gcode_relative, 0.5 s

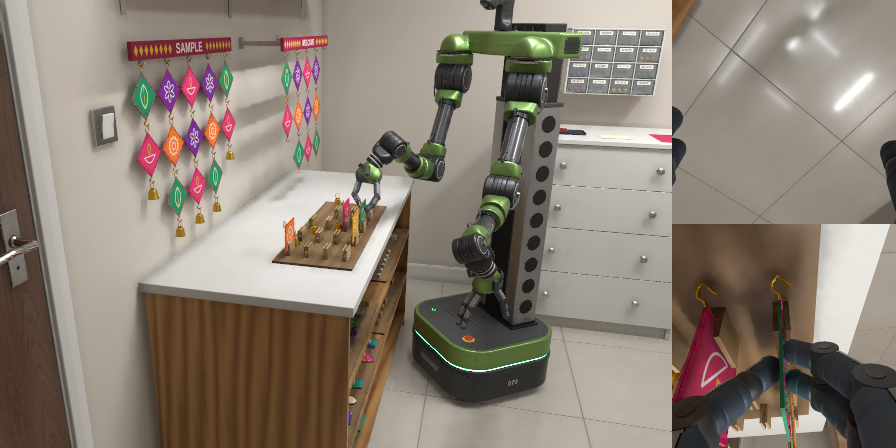R 606 116 844, 29 41 -87, -82 58 0, 0, tips 0 -9 146, 12 8 147, -12 7 147. L 442 594 633, 0 0 -100, -100 0 0, 126, tips 0 75 145, 12 -74 147, -12 -74 147. Base. Camera 1390 1824 1423, -35 -88 -32, -93 37 1

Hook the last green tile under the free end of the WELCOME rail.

T1 G91 G1 X0.3 Y0.0 Z52.2
T1 M100 (thumb) 0.0 7.9 -4.1
T1 M100 (index) 0.0 -6.7 -3.0
T1 M100 (middle) 0.0 -5.4 -3.5
